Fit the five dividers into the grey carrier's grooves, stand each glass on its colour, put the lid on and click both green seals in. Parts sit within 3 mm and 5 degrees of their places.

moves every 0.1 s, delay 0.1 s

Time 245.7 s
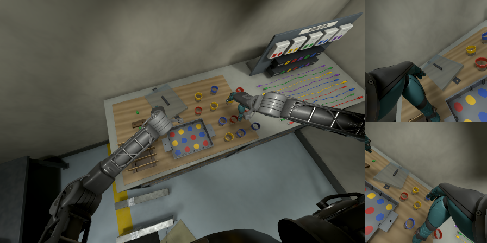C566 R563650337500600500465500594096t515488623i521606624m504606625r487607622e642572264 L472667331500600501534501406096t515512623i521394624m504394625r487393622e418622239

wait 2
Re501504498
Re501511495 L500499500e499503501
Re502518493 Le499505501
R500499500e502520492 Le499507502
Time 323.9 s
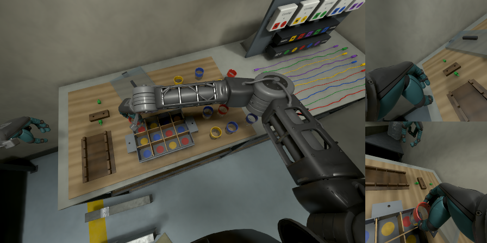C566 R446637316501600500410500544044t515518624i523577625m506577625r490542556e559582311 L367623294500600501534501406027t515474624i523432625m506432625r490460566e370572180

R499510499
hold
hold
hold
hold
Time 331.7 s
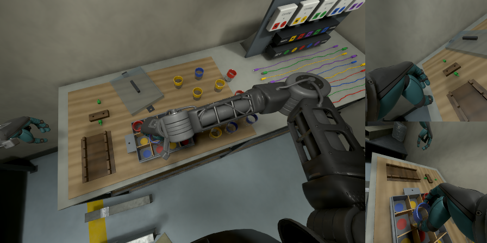C566 R467634292500600500410500544044t515516624i524575625m507575625r490542556e573582311 L367623294500600501534501406027t515474624i523432625m506432625r490460566e370572180

R470509479
R483517487
R493517494
R498510499
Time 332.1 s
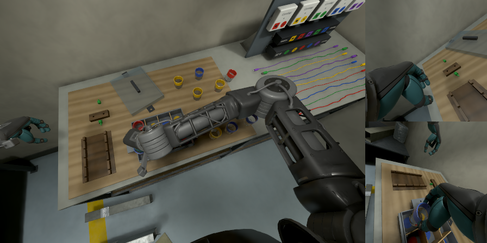C566 R456638285500600500410500544044t515516624i524575625m507575625r490542556e563585311 L367623294500600501534501406027t515474624i523432625m506432625r490460566e370572180

hold
hold
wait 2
R500510501502500499500
R500521501503500499500
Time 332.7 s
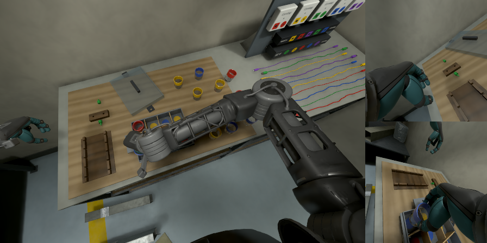C566 R456640285500600500410500544044t515516624i524575625m507575625r490542556e562587310 L367623294500600501534501406027t515474624i523432625m506432625r490460566e370572180

R500529500502500499500
R500529500e498512496
R500524500
R500517500t500512499i500495500m500494499r500501499
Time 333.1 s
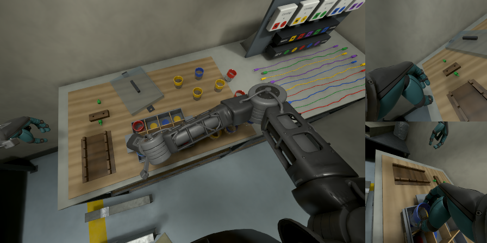C566 R456651285501600502410500544044t515516624i524575625m507575625r490542556e561592308 L367623294500600501534501406027t515474624i523432625m506432625r490460566e370572180

R500509499t500504500i500498500m500498500r500501500
R500504500t500499500i500501500m500501500r500499500
Rt500497500i500503500m500503500r500499501
Rt500495500i500505500m500505500
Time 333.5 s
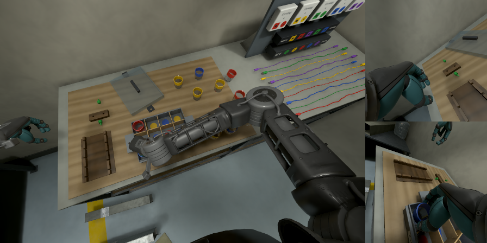C566 R456655285501600502410500544047t515514625i524576625m507576626r490543556e561593308 L367622294500600501534501406027t515474624i523432625m506432625r490460566e370572180

Rt500495500i500506500m500506500r500499504
Rt500498500i500504500r500499505
Rr500499506
R500493500t500499500i500502500m500503500r500499505
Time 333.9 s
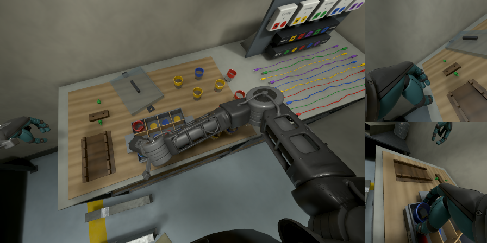C566 R456655285501600502410500544058t515510625i524582625m507582626r490541560e561593308 L367622294500600501534501406027t515474624i523432625m506432625r490460566e370572180

R501480500r500499504
R507474502500497500500
R517478505500491500500
R527488508500485500500e535480506
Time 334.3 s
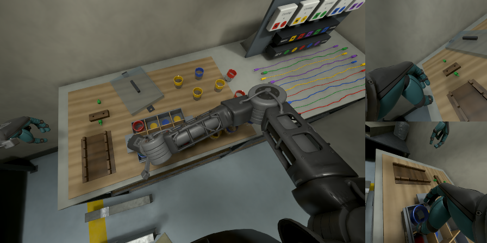C566 R456648285500600502410499543060t515509625i524584625m507585626r490540565e562590309 L367622294500600501534501406027t515474624i523432625m506432625r490460566e370572180

R535495510500481500500
R538499511499480499500
R540501511499479499500
R539500511499479500500
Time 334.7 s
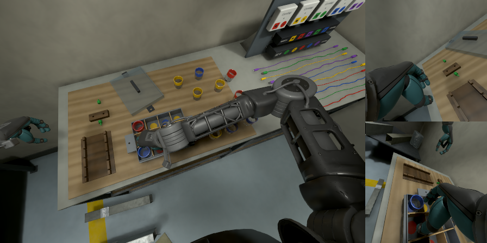C566 R471645289500600502401500517061t515509625i524584625m507585626r490540566e583581310 L367622294500600501534501406027t515474624i523432625m506432625r490460566e370572180

R539501512500479500500
R539500512500479499500
R539500512500479499500e533481490
R539500511500479499500
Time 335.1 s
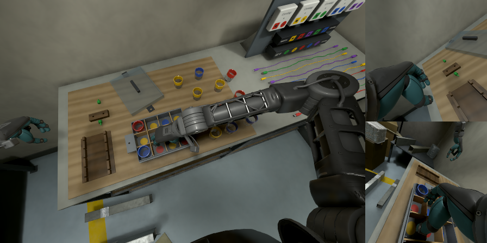C566 R486645293500600502401500488061t515509625i524584625m507585626r490540566e598574307 L367622294500600501534501406027t515474624i523432625m506432625r490460566e370571180

R539500511500479500500
R539501511499479499500
R539500511499479500500
R539500511499479500500
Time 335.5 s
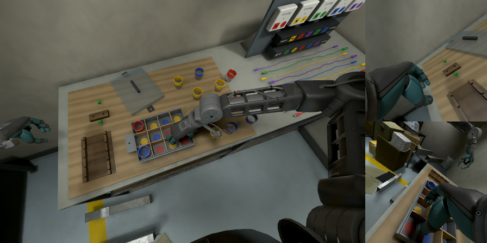C566 R500646297500600502407500464061t515509625i524584625m507585626r490540566e607573302 L367623294500600501534501406027t515474624i523432625m506432625r490460566e370572180

R539500510500479500500
R539500510500479499500e516498489
R538500511500479499500e511496492
R538500512500479499500
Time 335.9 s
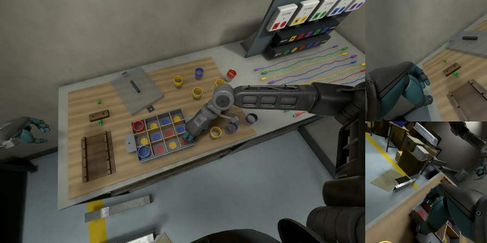C566 R518646302499600501423500437061t515509625i524584625m507585626r490540566e617573296 L367623294500600501534501406027t515474624i523432625m506432625r490460566e370572180

R539501511500479499500
R539500510500479499500
R537500510500479499500
R530503509500483500500
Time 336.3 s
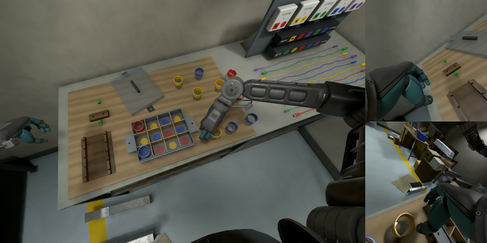C566 R533645306500600500444500417061t515509625i524584625m507585626r490540566e621573293 L367623294500600501534501406027t515474624i523432625m506432625r490460566e370572180

R520508506500489500500
R510509503500495499500
R503505501500498499500
hold
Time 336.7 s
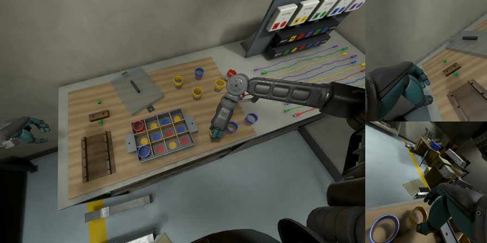C566 R540648309500600500456500410061t515509625i524584625m507585626r490540566e621574292 L367623294500600501534501406027t515474624i523432625m506432625r490460566e370572180

R500500500
hold
hold
R499508499t500503500i500498500m500498500
R499516499t500508500i499496500m500496499r500501499
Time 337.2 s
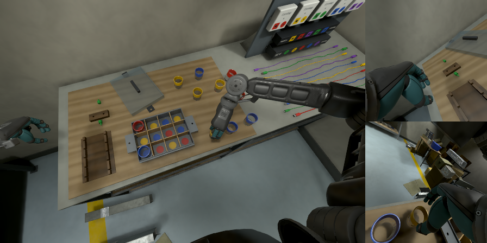C566 R540649309500600500456500410060t515509625i524584625m507585626r490540566e621574292 L367623294500600501534501406027t515474624i523432625m506432625r490460566e370572180

R499521499t500505500i500495500m500495500r500500501e495503504
R500518500t500504500i500495500m500495500r500500501
R500511500t500503500i500495500m500495500
Rt500504500i500495500m500495500
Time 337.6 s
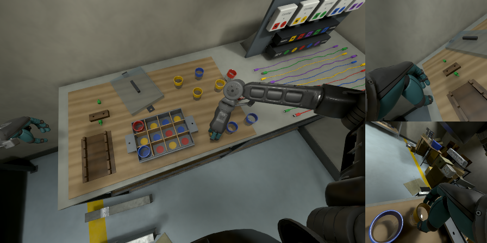C566 R540655308500600500456500410049t515515625i524579625m507579625r490540566e620575293 L367623294500600501534501406027t515474624i523432625m506432625r490460566e370572180

Rt500499500i500495500m499500500
Rt500505500i500499500m500498500r500500499
Rt501511499i499497500m500496499r500500497
Rt501516497i499495499m500493498
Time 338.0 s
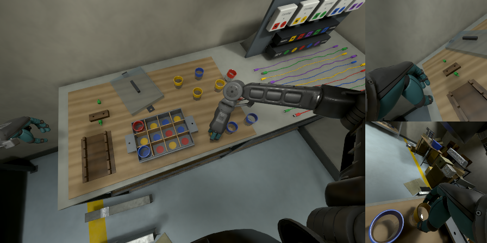C566 R540656308500600500456500410046t515516625i524577626m506577625r490540565e620575294 L367623294500600501534501406027t515474624i523432625m506432625r490460566e370572180

Ri499494499r500500497
Rt501515497i499491498m500491498r500500497
Rr500500497
R500493500r500500497
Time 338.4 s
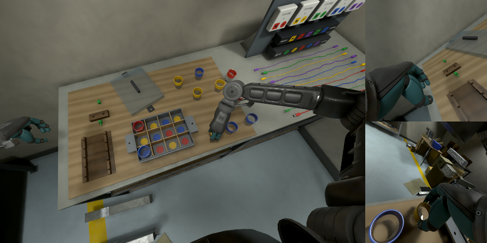C566 R540656308500600500456500410044t515517624i523576625m506576625r490540561e620575294 L367623294500600501534501406027t515474624i523432625m506432625r490460566e370572180

R500481500r500501497
R499466500
R497453500
R486453499i500492499m500493498r500501498
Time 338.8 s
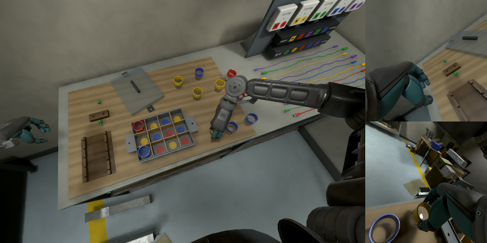C566 R540644308500600500456500410044t515517624i523576625m506576625r490541558e622572292 L367623294500600501534501406027t515474624i523432625m506432625r490460566e370572180

R468463498e485489514
R452479496e469493525
R444491495r500501499
R442499494
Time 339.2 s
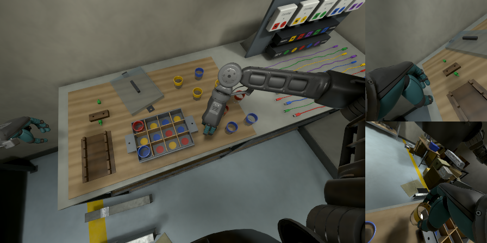C566 R526634307500600500456500410044t515517624i524576625m506576625r490542556e616569297 L367623294500600501534501406027t515474624i523432625m506432625r490460566e370572180

R442500494
R442500494e452502522
R442500495e450501519
R442500495e448500516
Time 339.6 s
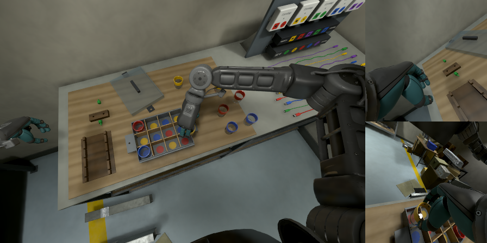C566 R501634305501600500456500410044t515517624i524576625m506576625r490543556e592571309 L367623294500600501534501406027t515474624i523432625m506432625r490460566e370572180

R442500494e448504512
R442499494e446502509
R443499494e446503505
R443499495e446504501
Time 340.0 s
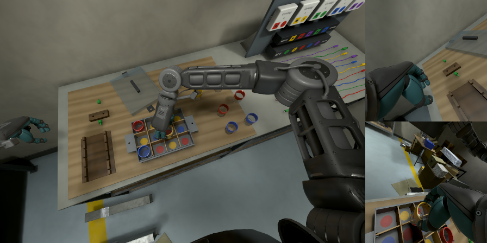C566 R478633302501600500456500410044t515517624i524576625m506576625r490543556e571571313 L367622294500600501534501406027t515474624i523432625m506432625r490460566e370572180

R442499495e445503497
R446502495e448504494
R453504495e452503492
R466509496
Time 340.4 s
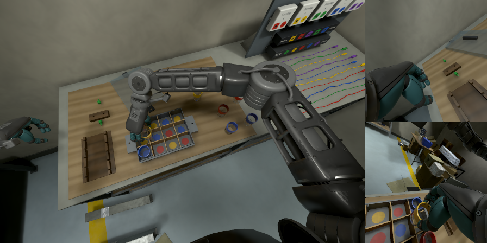C566 R458634301501600500456500410044t515517624i524576625m506576625r490543556e554573311 L367623294500600501534501406027t515474624i523432625m506432625r490460566e370572180

R480516498
R492517500
R498510500
hold
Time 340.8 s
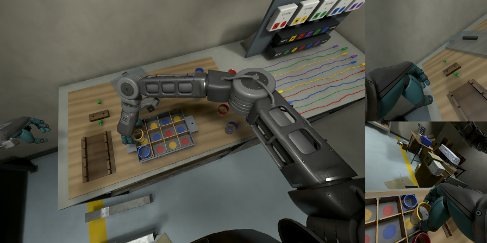C566 R451640300500600500456500410044t515517624i524576625m506576625r490543556e544576309 L367623294500600501534501406027t515474624i523432625m506432625r490460566e370572180

hold
hold
hold
R501510502500500501500
R502521504
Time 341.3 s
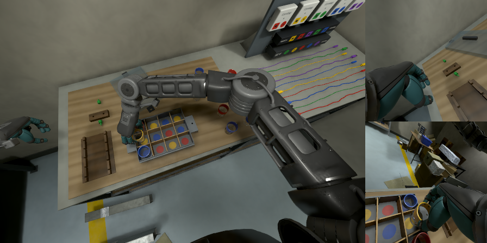C566 R450641300500600501456500410044t515517624i524576625m506576625r490543556e544577309 L367623294500600501534501406027t515474624i523432625m506432625r490460566e370572180

R502529503
R501528501e495512497
R500524500e496509497
R500517500t501512498i499494499m500494499
